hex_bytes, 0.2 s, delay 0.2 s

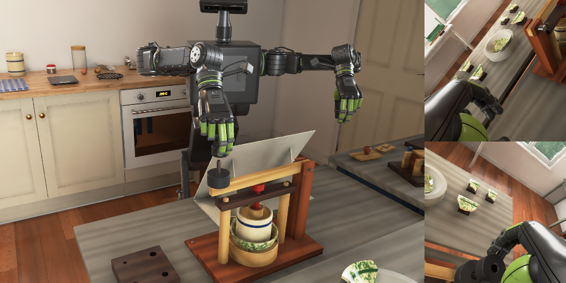R 31 346 830, 1 100 2, 24 2 -97, 34, tips 15 21 124, 24 69 125, 6 70 125, -10 43 56, -22 42 51. L 449 384 1209, -1 100 0, -5 0 100, 32, tips 15 -24 124, 24 -70 125, 7 -71 125, -10 -40 66, -21 -39 59. Base. Camera 1483, 1 37 93, 100 -3 0

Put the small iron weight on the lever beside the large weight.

7F680C83B7E680E803CCF800800800800800800800800800800800800800800800800800800800800800A9D800800800800800800800800800800800800800800800800800800
